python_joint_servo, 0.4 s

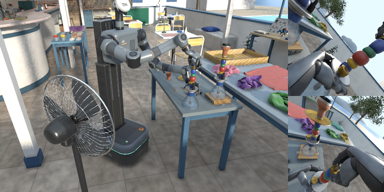R joints 72 25 -55 87 45 -82 61, 655 70 1023, -2 7 -100, 99 16 -1, 23, tips 16 25 123, 25 65 124, 6 64 124, -13 40 60. L joints 16 19 -10 84 91 -40 21, 647 81 843, 7 -99 -9, -99 -8 11, 80, tips 19 -1 126, 29 -105 124, 6 -88 125, -17 -97 121. Torso joints 621. Base. Camera 1142 -1258 1492, -51 73 -45, 83 56 -1
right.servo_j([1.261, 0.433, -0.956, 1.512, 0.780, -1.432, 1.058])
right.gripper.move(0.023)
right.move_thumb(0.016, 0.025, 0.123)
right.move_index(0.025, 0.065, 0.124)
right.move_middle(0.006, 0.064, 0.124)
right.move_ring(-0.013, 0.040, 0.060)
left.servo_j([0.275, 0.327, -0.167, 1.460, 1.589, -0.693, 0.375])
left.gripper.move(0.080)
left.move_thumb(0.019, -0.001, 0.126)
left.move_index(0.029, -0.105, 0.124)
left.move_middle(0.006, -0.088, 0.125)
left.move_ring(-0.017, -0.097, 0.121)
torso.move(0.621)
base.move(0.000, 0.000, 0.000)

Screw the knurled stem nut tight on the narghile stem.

right.servo_j([1.254, 0.438, -0.946, 1.510, 0.800, -1.405, 0.989])
right.gripper.move(0.026)
right.move_thumb(0.016, 0.022, 0.123)
right.move_index(0.025, 0.066, 0.124)
right.move_middle(0.006, 0.065, 0.124)
right.move_ring(-0.013, 0.040, 0.061)
left.servo_j([0.278, 0.326, -0.168, 1.449, 1.589, -0.696, 0.372])
left.gripper.move(0.065)
left.move_thumb(0.022, -0.041, 0.124)
left.move_index(0.025, -0.076, 0.129)
